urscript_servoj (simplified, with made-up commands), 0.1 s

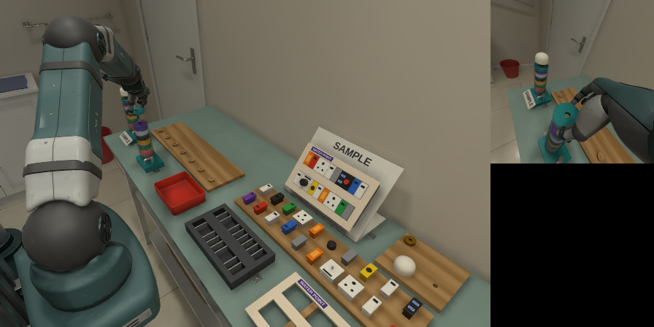R joints -58 45 77 15 35, 417 639 246, -20 33 -92, 86 52 0, 35, tips 15 13 124, 15 81 125, 7 45 63. Torso joints 691. Base. Camera 71 -412 718, 52 63 -58, 76 -65 -1
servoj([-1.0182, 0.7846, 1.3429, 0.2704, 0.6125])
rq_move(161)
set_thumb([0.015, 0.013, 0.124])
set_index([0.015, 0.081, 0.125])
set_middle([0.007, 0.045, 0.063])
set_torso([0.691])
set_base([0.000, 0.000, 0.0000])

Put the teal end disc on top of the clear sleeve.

servoj([-1.0180, 0.8052, 1.3505, 0.2415, 0.6128])
rq_move(202)
set_thumb([0.015, 0.021, 0.123])
set_index([0.016, 0.073, 0.125])
set_base([0.000, 0.000, -0.0003])
